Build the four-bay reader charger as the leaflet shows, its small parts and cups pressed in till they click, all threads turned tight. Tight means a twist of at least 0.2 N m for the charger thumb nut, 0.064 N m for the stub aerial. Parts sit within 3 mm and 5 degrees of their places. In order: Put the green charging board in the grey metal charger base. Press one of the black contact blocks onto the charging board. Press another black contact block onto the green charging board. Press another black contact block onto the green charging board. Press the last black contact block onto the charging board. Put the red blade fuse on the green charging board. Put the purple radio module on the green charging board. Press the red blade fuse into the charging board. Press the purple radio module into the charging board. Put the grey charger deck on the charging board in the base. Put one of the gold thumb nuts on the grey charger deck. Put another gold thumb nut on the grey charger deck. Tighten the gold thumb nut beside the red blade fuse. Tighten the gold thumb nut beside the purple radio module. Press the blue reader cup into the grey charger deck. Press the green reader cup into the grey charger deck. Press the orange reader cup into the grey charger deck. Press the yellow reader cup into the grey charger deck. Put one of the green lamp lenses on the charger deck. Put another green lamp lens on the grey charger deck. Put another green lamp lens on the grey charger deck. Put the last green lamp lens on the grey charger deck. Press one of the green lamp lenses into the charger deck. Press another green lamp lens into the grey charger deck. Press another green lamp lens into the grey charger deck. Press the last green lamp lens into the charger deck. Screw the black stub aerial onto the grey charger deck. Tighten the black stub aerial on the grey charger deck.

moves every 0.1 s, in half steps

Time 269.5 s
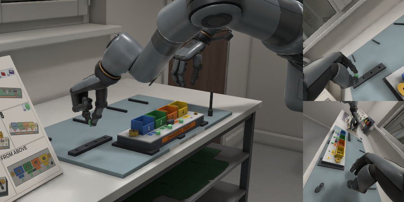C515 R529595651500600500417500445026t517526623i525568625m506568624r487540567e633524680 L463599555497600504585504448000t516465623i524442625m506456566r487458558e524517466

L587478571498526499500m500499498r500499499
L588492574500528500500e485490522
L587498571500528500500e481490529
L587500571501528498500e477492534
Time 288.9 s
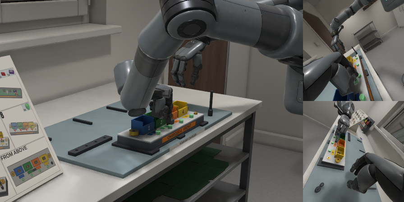C515 R529595651500600500417500445026t517526623i525568625m506568624r487540567e633526680 L509606579520594528461534415000t524456581i524453624m506456575r487460567e514523478

L478474457e522500465
L465490444500498500500e526504460
L464504442e521510467
L475512459
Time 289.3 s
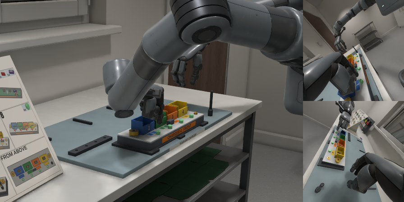C515 R529595651500600500417500445026t517526623i525568625m506568624r487540567e633526679 L502604567519594529462534414000t524456581i523453624m506456575r487460567e519524470

L487516478
L496514492
L500508500
L500506500
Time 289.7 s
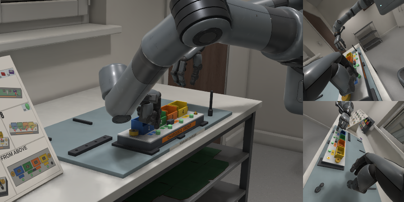C515 R529595651500600500417500445026t517526623i525568625m506568624r487540567e633526680 L501607566520594529462534414000t524456581i523453624m506456575r487460567e519525469

L500508500
L500510500
L502510501
L502510501
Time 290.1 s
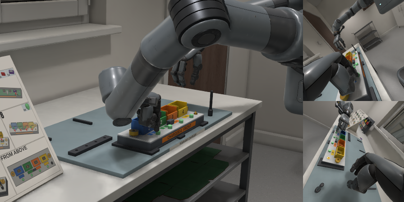C515 R529595651500600500417500445026t517526623i525568625m506568624r487540567e633526680 L501609566520594529462534414000t524456581i523453624m506456575r487460567e518526470

L500512500
L500516500i500499500
L500520500
L500526500i500501500
